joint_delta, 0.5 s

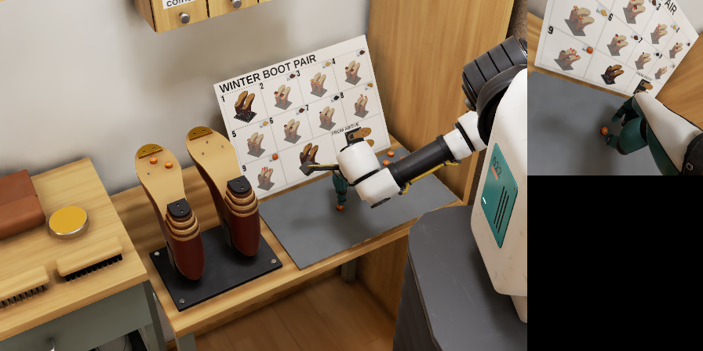R joints -36 40 99 -3 -70 113, 176 -538 797, 0 0 -100, 0 -100 0, 12, tips 15 28 124, 15 66 125, 7 44 74, -10 40 66, -22 39 60. Torso joints 459. Base. Camera 368 581 1912, -1 -73 -68, -100 6 -4

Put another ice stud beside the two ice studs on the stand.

R519470461477517490499i500500500m500500500r500500500l500500500 B500500500
